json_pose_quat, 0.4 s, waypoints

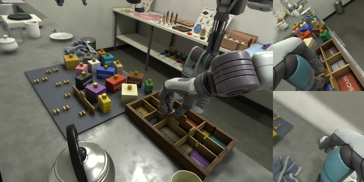R 591 -572 1163, 0 0 -100, 100 0 0, 119, tips 21 -14 152, 30 130 154, 6 130 155. L 621 239 963, 1 -7 -100, -3 100 -7, 9, tips 21 -42 153, 34 -71 155, 9 -72 155. Base. Camera 1029 478 1339, -57 -59 -56, -76 64 10
{"right": {"position": [0.591, -0.572, 1.163], "rotation": [0.000, 0.707, 0.707, 0.000], "gripper": 0.119, "thumb": [0.021, -0.014, 0.152], "index": [0.030, 0.130, 0.154], "middle": [0.006, 0.130, 0.155]}, "left": {"position": [0.621, 0.239, 0.963], "rotation": [0.002, -0.015, 0.999, -0.037], "gripper": 0.009, "thumb": [0.021, -0.042, 0.153], "index": [0.034, -0.071, 0.155], "middle": [0.009, -0.072, 0.155]}, "base": [0.000, 0.000, 0.000]}

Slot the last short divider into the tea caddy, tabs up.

{"left": {"position": [0.630, 0.228, 1.009], "rotation": [0.004, -0.065, 0.997, -0.037], "gripper": 0.013, "thumb": [0.021, -0.041, 0.153], "index": [0.034, -0.074, 0.155], "middle": [0.009, -0.075, 0.155]}}
